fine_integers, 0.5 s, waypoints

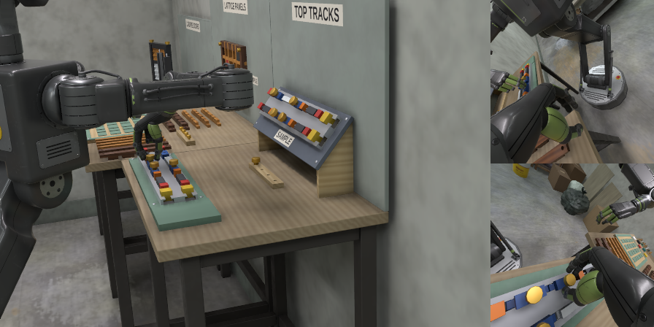R 384 -30 66, 0 -1 -100, -12 99 -1, 27, tips 15 26 125, 24 67 126, 7 68 125, -10 40 66, -22 39 60. L 403 321 65, 0 0 -100, 66 75 0, 30, tips 15 -24 124, 24 -69 125, 6 -70 125, -10 -40 66, -21 -39 60. Base. Camera -781 -1276 516, 75 59 -28, 60 -80 -6
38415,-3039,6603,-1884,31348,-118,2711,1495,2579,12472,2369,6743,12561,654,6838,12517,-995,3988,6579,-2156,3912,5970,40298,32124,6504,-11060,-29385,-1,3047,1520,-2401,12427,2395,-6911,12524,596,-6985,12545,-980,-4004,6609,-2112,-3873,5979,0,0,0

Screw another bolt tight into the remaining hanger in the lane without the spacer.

38425,-2974,6605,-9093,30049,-60,163,1755,5638,11473,2182,5141,12154,549,5370,12023,-996,4002,6311,-2056,3915,5778,40355,32183,6507,-11057,-29389,5,3047,1532,-2392,12429,2392,-6895,12521,593,-6978,12542,-984,-4002,6596,-2085,-3867,5985,1,-3,-3
